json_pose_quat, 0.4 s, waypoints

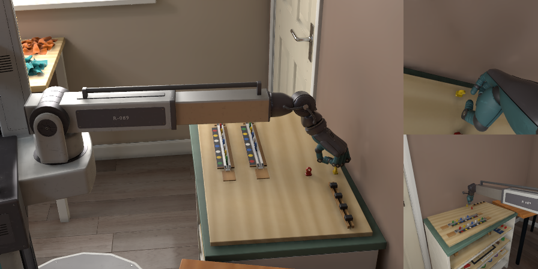R 841 -242 832, -5 5 -100, 76 -64 -7, 2, tips 17 33 104, 18 63 104, 6 37 87, -8 31 78, -18 32 71. Base. Camera 71 -1527 1793, 23 84 -50, 96 -29 -3
{"arm": {"position": [0.841, -0.242, 0.832], "rotation": [0.032, -0.906, -0.422, 0.012], "gripper": 0.002, "thumb": [0.017, 0.033, 0.104], "index": [0.018, 0.063, 0.104], "middle": [0.006, 0.037, 0.087], "ring": [-0.008, 0.031, 0.078], "little": [-0.018, 0.032, 0.071]}, "base": [0.000, 0.000, 0.000]}

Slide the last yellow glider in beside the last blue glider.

{"arm": {"position": [0.847, -0.243, 0.840], "rotation": [-0.040, -0.825, -0.555, 0.096], "gripper": 0.005, "thumb": [0.017, 0.030, 0.104], "index": [0.018, 0.065, 0.105], "ring": [-0.009, 0.032, 0.078], "little": [-0.018, 0.033, 0.070]}}
